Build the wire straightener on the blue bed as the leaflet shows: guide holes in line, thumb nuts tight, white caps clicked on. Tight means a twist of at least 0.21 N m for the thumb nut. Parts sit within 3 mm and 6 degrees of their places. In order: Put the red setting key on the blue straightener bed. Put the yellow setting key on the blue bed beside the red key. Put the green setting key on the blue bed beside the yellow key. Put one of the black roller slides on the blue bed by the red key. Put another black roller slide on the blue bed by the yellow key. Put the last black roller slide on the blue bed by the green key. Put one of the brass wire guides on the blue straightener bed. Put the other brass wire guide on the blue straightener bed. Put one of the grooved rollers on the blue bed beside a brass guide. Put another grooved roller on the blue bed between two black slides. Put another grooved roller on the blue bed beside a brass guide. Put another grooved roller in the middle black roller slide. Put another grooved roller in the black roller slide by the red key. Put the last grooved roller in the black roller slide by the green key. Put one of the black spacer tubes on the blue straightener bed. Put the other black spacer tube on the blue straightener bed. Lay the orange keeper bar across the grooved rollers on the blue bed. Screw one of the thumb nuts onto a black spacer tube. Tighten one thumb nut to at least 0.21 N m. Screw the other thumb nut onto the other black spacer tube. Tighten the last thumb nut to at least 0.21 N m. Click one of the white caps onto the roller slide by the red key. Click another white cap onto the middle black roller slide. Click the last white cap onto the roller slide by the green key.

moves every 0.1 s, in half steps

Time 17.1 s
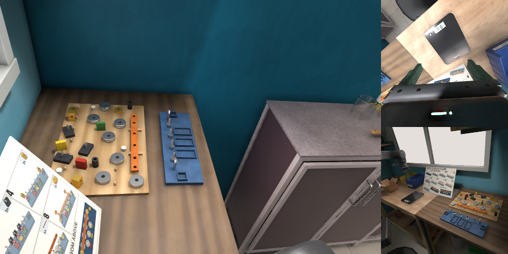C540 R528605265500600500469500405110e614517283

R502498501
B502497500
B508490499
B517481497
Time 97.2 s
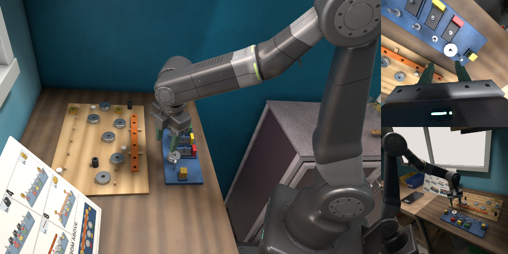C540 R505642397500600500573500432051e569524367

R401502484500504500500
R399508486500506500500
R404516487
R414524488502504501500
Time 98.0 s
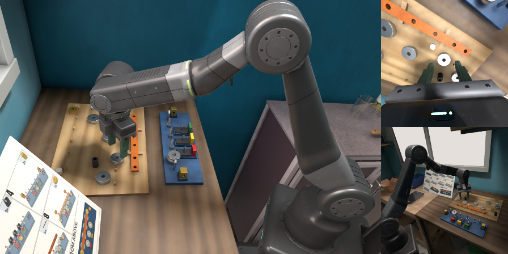C540 R473650392500600500569500428051e546540366

hold
hold
hold
R502512501
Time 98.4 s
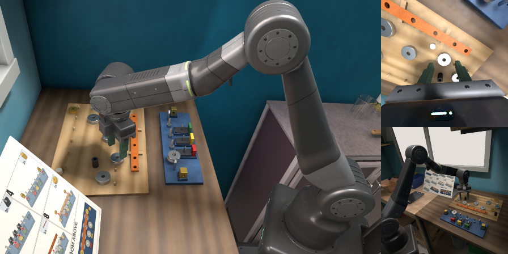C540 R473650392500600500569500428051e546540366

R502524501
R503536503
R503540503
R503536500
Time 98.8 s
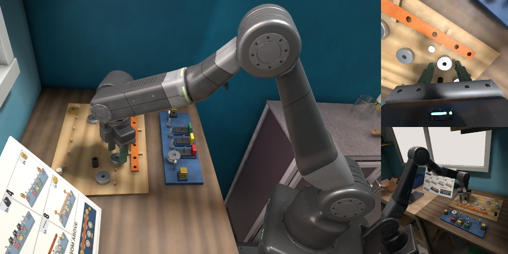C540 R473657393500600500569500428051e542543367

R501524498500500500460
R503512500502500501460
R502504501502500501460
R503498500500500500500
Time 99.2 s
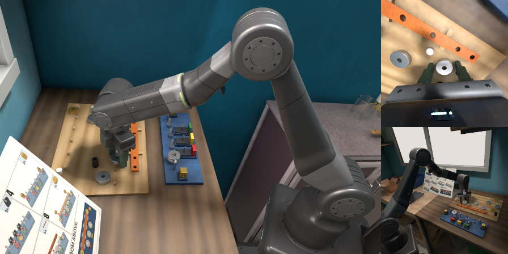C540 R473661393500600500569500428050e541544367

R501498498500500500460
R502498501500500500490
R502496501500500500490
R502482501500500500490
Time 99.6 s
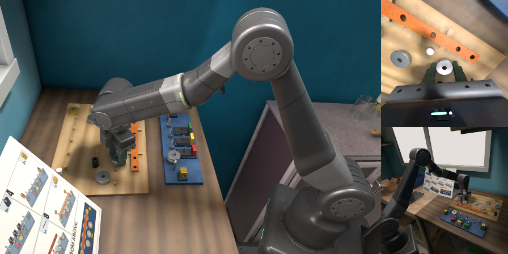C540 R473661393500600500569500428039e541544367

R503462500500502500500
R507442501500510500500
R515432504500522500500
R541436519500546500500
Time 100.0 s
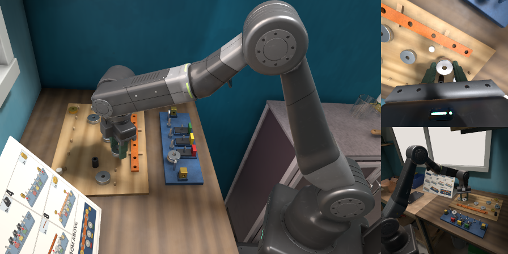C540 R474650393500600500563500422039e546540366

R568448534500568500500
R586464541499578502500
R592478543500580500500
R595492543498582499500
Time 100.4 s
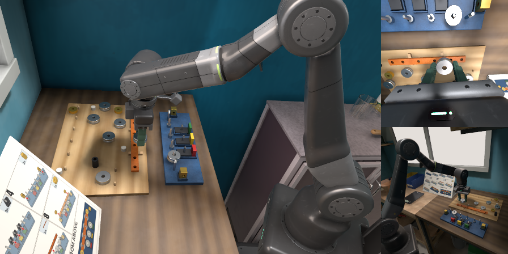C540 R490643401499600500514500401039e559530369

R592500543498580499500
R586508541500576500500
R577514536501568498500
R556518524501548498500
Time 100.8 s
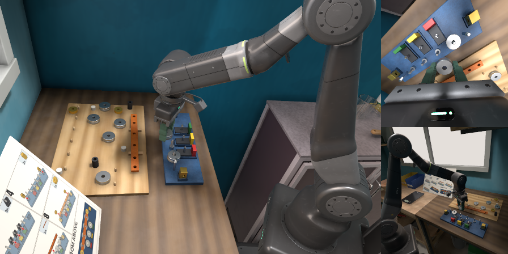C540 R508644409500600500459500409039e569525372

R532518514500528500500
R516510506500512500500
hold
hold
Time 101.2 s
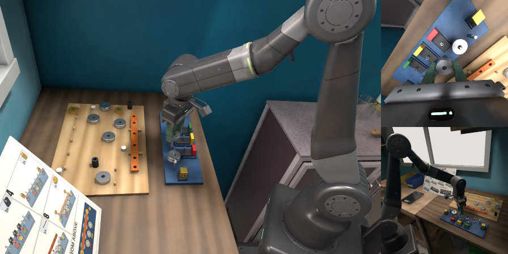C540 R513647411500600500448500415039e569525374

hold
hold
R501506498
R501514498
R501518498
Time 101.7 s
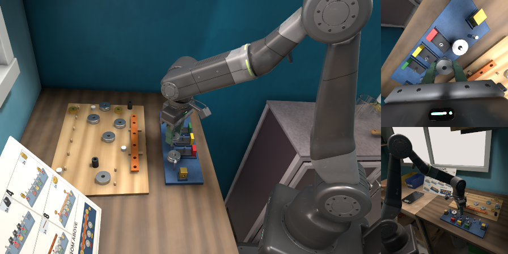C540 R513649411500600500448500415039e568526374

R501516498
R503518500
R503522500
R503524500
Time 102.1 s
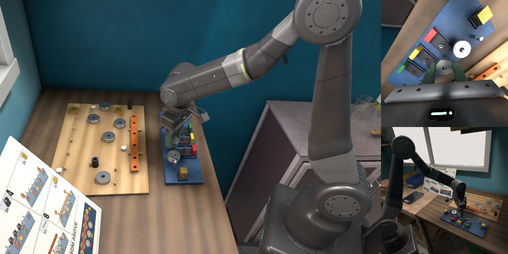C540 R513654411500600500448500415039e565528375

R501522498
R501512498
R501502498
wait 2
R503500500500500500510
R503500500500500500509
hold
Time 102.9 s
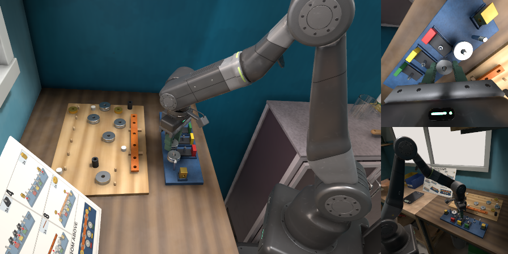C540 R513656411500600500448500415039e563529376

hold
hold
hold
R501488498
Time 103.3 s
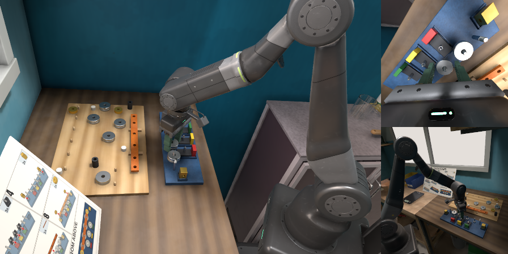C540 R513657411500600500448500415048e563529376

R501470498
R493452502500500500503
R479438509500498500500
R456444521500494500500
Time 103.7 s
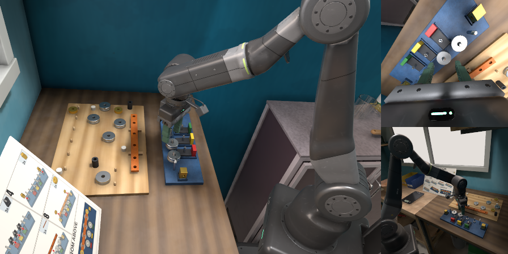C540 R511648412500600500448500414051e567526374

R429460532500492500500
R410480542500490500500
R402492545500490500500
R402502545500490500500
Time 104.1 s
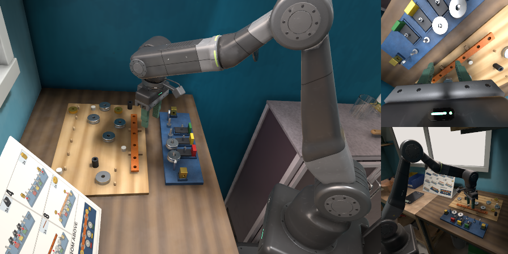C540 R490642422500600500455500411051e558533379

R403508544502490501500
R407516542502490501500
R414524540502490501500
R432528531499492502500
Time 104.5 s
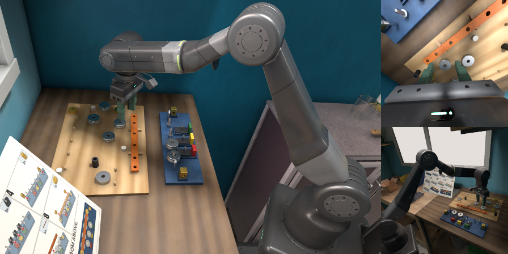C540 R471646431501600500462500407051e543547385

R458528519
R479520509502498501500
hold
hold
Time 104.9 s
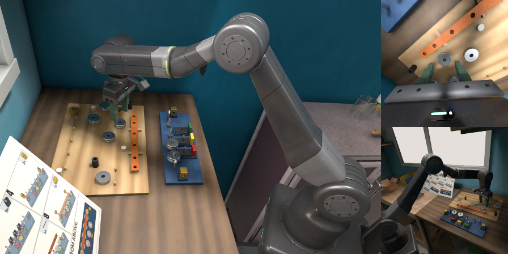C540 R466650433500600500463500407051e538553387

hold
R501500498
hold
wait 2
R501500498
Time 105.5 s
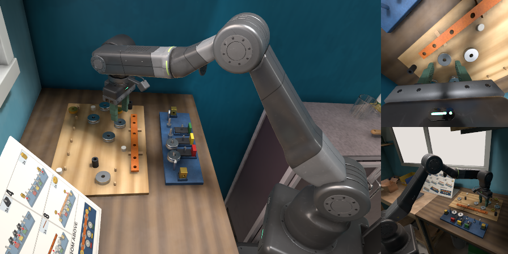C540 R466650433500600500463500407051e538553387

hold
hold
hold
R503510500
R503524500
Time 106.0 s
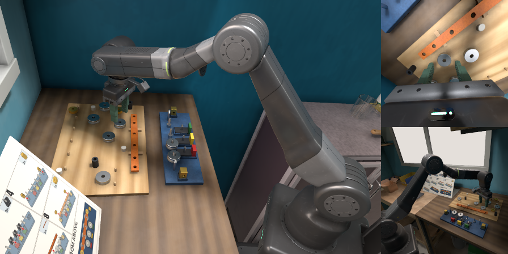C540 R466651433500600500463500407051e538554387

R503538500
R500540500
R500534500
R501524498
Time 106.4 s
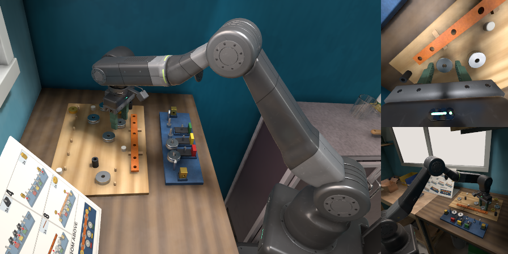C540 R466660433500600500463500407051e535557388

R504512498
hold
hold
R500498500500500500460
R500500500500500500460
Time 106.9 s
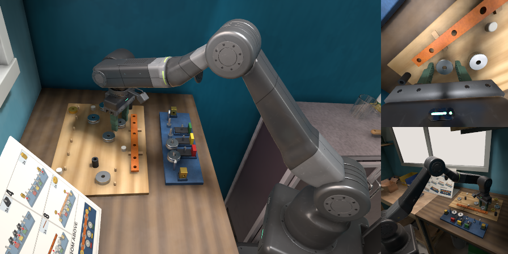C540 R466661433500600500463500407051e535558388

R501500498500500500460
hold
hold
R503498500500500500490
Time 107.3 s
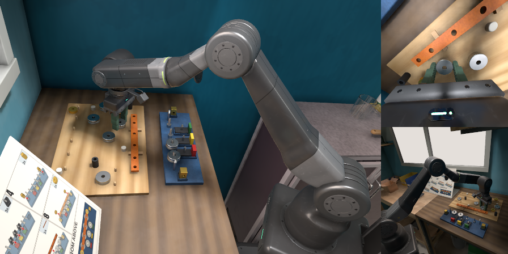C540 R466661433500600500463500407039e535558388

R503494500500500500490
R501480498499500502490
R503462500
R515442497500502500500
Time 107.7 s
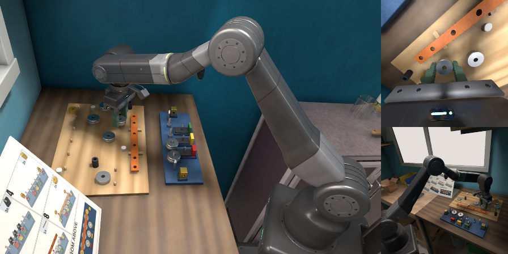C540 R467656433500600500463500407039e536556388

R532430493500506500500
R556434490500508500500
R580450486500510500500
R592468484500510500500
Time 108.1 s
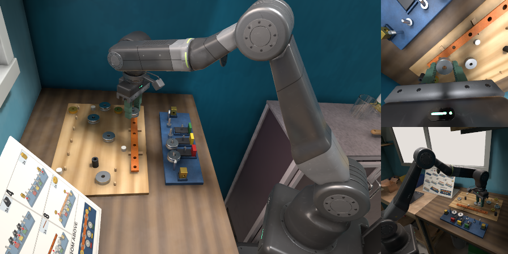C540 R480644430499600500457500409039e547544385

R596480482501510498500
R598492483501510498500
R598498483498510499500
R591506485498510499500
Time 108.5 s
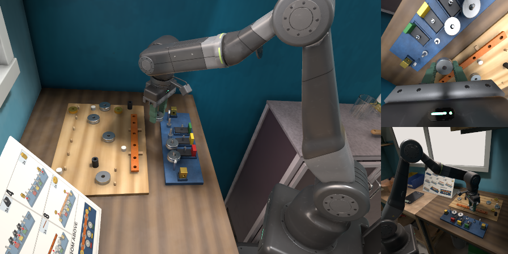C540 R500643426499600500451500413039e560532382

R578512485500508500500
R556518490
R535516493500502500500
R515510497
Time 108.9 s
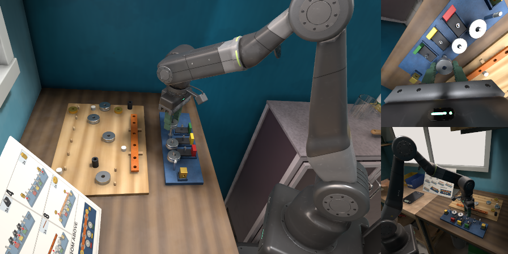C540 R510647425499600500448500414039e566528380

hold
R501498498
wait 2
R501506498501502498500
R501514498
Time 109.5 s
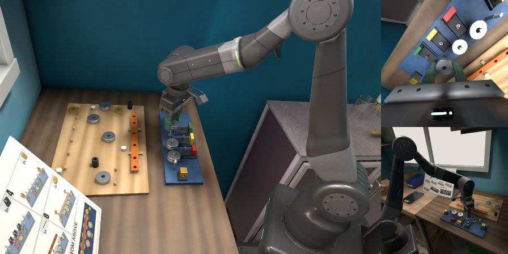C540 R511648425500600500448500415039e566529380

R501518498
R501516498
R501518498
R501522498
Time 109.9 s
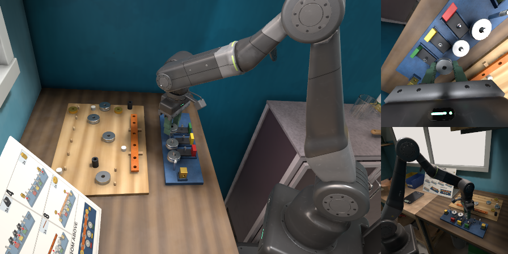C540 R510652424500600500447501415039e563530381

R501524498
R501520498
R501512498
hold
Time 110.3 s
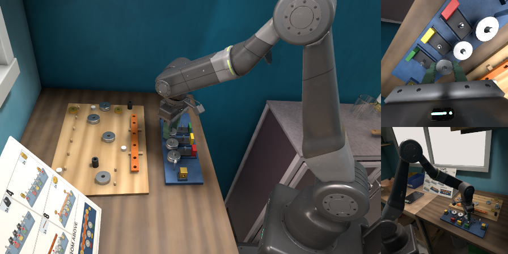C540 R510656424500600500447501415039e561532383

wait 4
R503496500
hold
hold
hold
R501498498500500500510
R501498498500500500509
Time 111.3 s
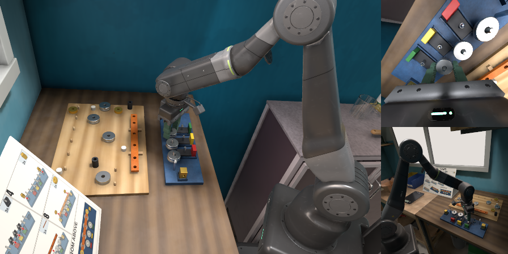C540 R511656424500600500447500415039e561532383

hold
hold
hold
hold
R501490498
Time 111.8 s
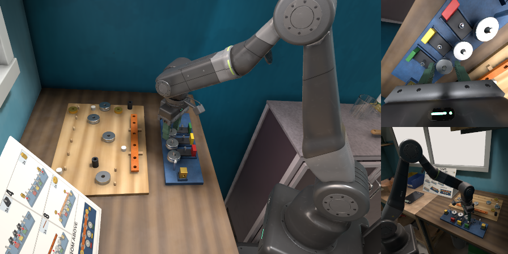C540 R511656424500600500447500415048e561532383

R501472498
R494452498500500500503
R481438495
R454442490500502500500
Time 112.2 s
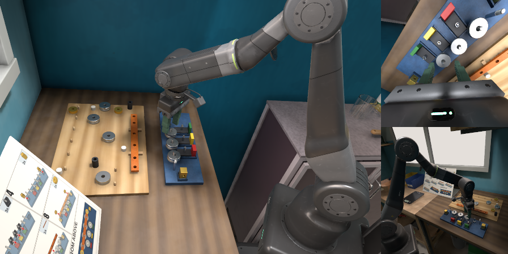C540 R509647424500600500447500415048e565529380

R423460482500504500500
R402480477500506500500
R394492476499506502500
R394502476499504502500
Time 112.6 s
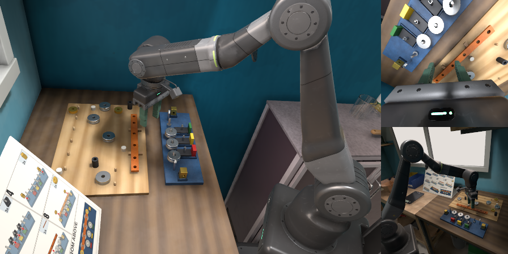C540 R492642421501600500445501417049e556534379

R396508478500504500500
R400516476500506500500
R407524480500506503500
R428528484
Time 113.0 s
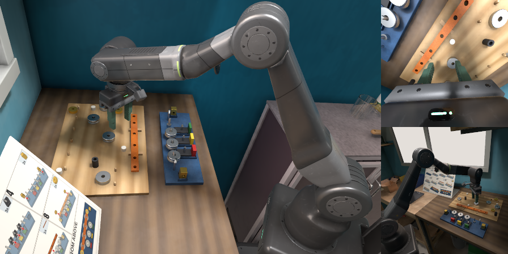C540 R468645416501600500441500419051e542546378

R455528488
R480520496
R494510500
R500500500
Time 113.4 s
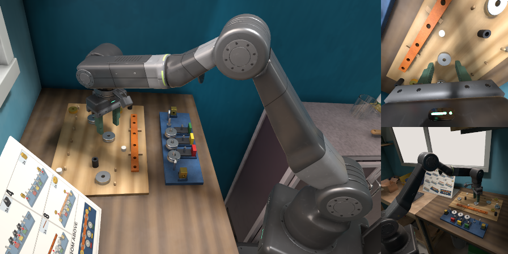C540 R461650414500600500441500419051e537551378

R503498500500502500500
hold
hold
R503512500
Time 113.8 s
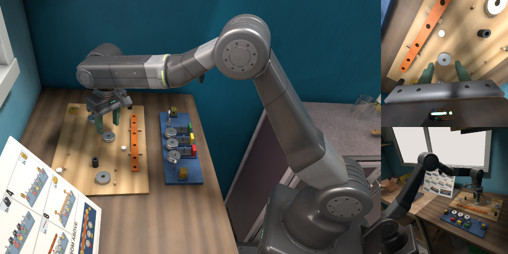C540 R461650414500600500440500420051e537551378

R503526500
R502538501
R502542501
R503536500
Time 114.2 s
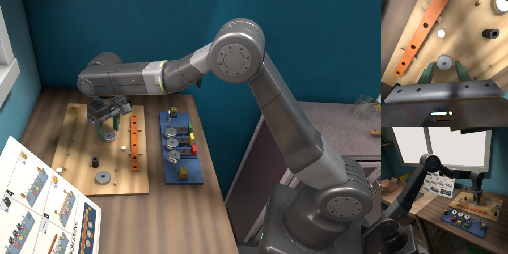C540 R461657415500600500440500420051e534554378

R501526498
R501512498
hold
hold
R503496500500500500460
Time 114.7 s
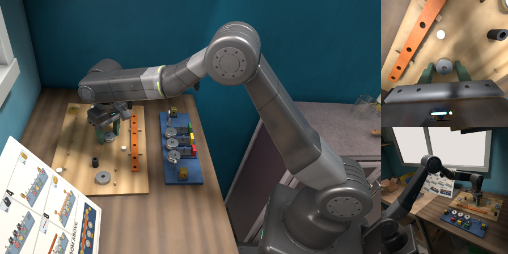C540 R461661414500600500440500420051e533556379

R503498500500500500460
R502498501500500500460
hold
R500498500500500500490
R501498498500500500490
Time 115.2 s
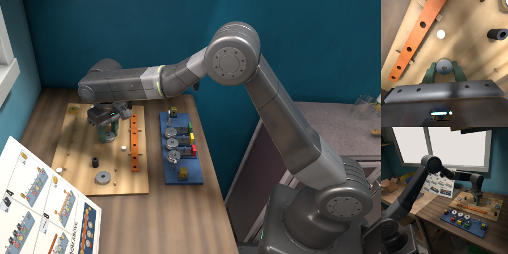C540 R461661415500600500440500420038e533556379

R503494500500500500490
R503478500
R506458502
R524438509
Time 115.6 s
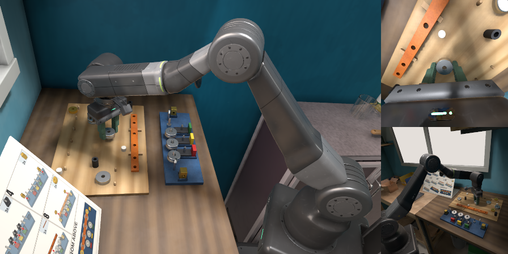C540 R462655415500600500440500420038e535554378

R546428520
R568436534
R583452541
R592470546
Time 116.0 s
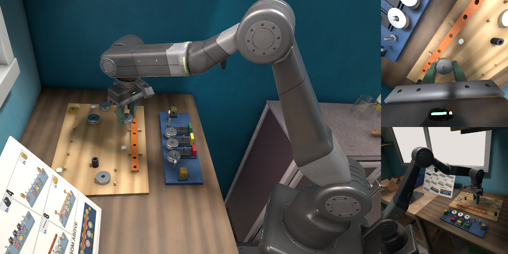C540 R474644421500600500440500420038e546543380

R596480547
R598492548
R598498548
R593506544
